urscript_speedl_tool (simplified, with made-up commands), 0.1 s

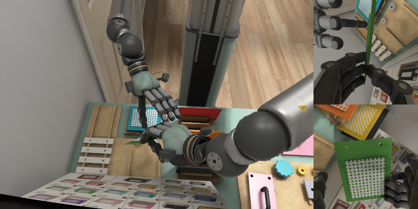R -11 586 357, 33 52 -79, 55 -79 -29, 126, tips 0 -75 145, 23 74 147, 0 74 146, -23 74 147. L -21 543 268, -60 66 45, 20 68 -71, 0, tips 0 8 144, 23 -6 146, 0 -6 146, -23 -6 146. Base. Camera 783, -1 82 58, 100 2 0

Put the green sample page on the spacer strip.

right: speedl(in_tool([0.002, 0.011, 0.019, 0.00, 0.00, 0.00]), a=5)
right: rq_move(0)
right: set_thumb([0.000, 0.000, 0.000])
right: set_index([0.000, 0.000, 0.000])
right: set_middle([0.000, 0.000, 0.000])
right: set_ring([0.000, 0.000, 0.000])
left: speedl(in_tool([0.000, 0.000, -0.007, -0.02, -0.04, -0.06]), a=5)
left: rq_move(255)
left: set_thumb([0.000, 0.000, 0.000])
left: set_index([0.000, 0.000, 0.000])
left: set_middle([0.000, 0.000, 0.000])
left: set_ring([0.000, 0.000, 0.000])
set_base([0.000, 0.000, 0.00])
